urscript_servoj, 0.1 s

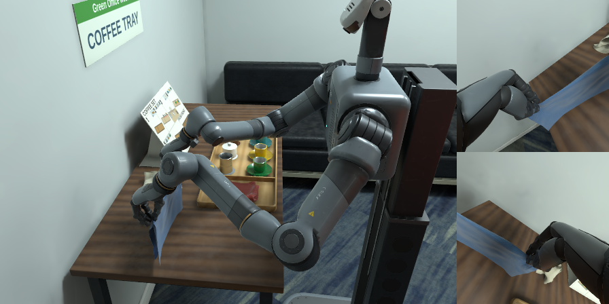R joints 41 19 -43 94 15 -84 55, 631 -8 189, 0 5 -100, 100 1 0, 0, tips 17 38 124, 24 51 125, 6 51 125, -13 48 121. L joints 27 46 -30 107 32 -74 44, 627 225 189, 0 -5 -100, -100 -1 0, 0, tips 16 -38 123, 24 -52 125, 6 -51 124, -13 -48 121. Torso joints 726. Base. Camera 260 1018 868, 15 -86 -49, -99 -16 -2
servoj([0.7212, 0.3232, -0.7562, 1.6365, 0.2533, -1.4627, 0.9634]) # right
rq_move(255) # right
set_thumb([0.017, 0.038, 0.124]) # right
set_index([0.024, 0.051, 0.125]) # right
set_middle([0.006, 0.051, 0.125]) # right
set_ring([-0.013, 0.048, 0.121]) # right
servoj([0.4751, 0.8094, -0.5174, 1.8688, 0.5545, -1.2861, 0.7709]) # left
rq_move(255) # left
set_thumb([0.016, -0.038, 0.123]) # left
set_index([0.024, -0.052, 0.125]) # left
set_middle([0.006, -0.051, 0.124]) # left
set_ring([-0.013, -0.048, 0.121]) # left
set_torso([0.726])
set_base([0.000, 0.000, 0.0000])

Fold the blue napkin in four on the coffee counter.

servoj([0.6641, 0.3420, -0.7645, 1.7396, 0.2271, -1.5059, 0.9761]) # right
set_thumb([0.018, 0.049, 0.120]) # right
set_index([0.023, 0.044, 0.122]) # right
set_middle([0.006, 0.049, 0.123]) # right
set_ring([-0.012, 0.048, 0.121]) # right
servoj([0.4033, 0.8345, -0.4975, 1.9705, 0.5353, -1.3195, 0.8074]) # left
set_thumb([0.017, -0.049, 0.120]) # left
set_index([0.023, -0.044, 0.122]) # left
set_middle([0.006, -0.050, 0.123]) # left
set_ring([-0.012, -0.048, 0.121]) # left
set_base([0.000, 0.000, 0.0003])
